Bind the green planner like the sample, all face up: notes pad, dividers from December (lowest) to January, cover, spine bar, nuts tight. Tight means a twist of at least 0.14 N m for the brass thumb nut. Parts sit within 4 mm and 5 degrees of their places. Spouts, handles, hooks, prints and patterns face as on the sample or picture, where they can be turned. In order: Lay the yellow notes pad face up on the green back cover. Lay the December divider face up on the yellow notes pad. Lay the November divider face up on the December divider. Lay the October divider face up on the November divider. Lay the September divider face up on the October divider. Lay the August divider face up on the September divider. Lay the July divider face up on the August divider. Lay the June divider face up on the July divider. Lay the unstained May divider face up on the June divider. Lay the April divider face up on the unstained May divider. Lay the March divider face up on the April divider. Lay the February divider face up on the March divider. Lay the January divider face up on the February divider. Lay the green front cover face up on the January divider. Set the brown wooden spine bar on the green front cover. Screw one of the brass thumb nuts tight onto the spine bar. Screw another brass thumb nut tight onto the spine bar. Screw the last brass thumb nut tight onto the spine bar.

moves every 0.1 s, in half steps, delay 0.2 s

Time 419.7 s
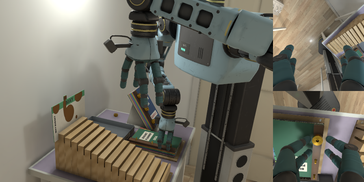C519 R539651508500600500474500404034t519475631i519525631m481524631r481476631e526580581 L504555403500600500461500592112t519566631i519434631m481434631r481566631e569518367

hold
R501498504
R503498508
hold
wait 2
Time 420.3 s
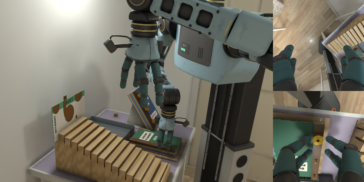C519 R539651508500600500474500403034t519475631i519525631m481524631r481476631e526580582 L504555403500600500461500592112t519566631i519434631m481434631r481566631e569518367

hold
Rt500506500i500495500m500495500r500505500
R501500502500502500500
Rt500506500i500494500r500505500
R501500502500508500500t500505500i500494500m500495500r500505500
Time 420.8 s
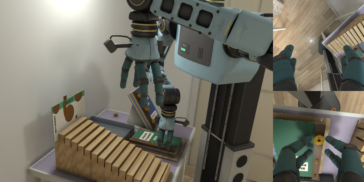C519 R539651508500600500474500403029t519478632i519523631m481522631r481478631e526580582 L504555403500600500461500592112t519566631i519434631m481434631r481566631e569518367

R504500505500528500500i500494500m500495500r500505500
R505500509500556500500t500503499i500495499m500496499r500504499
R509500514500592500500t500506497i500491496m500493497r500507497
R514500516500618500500t500508496i500488495m500492496r500509496
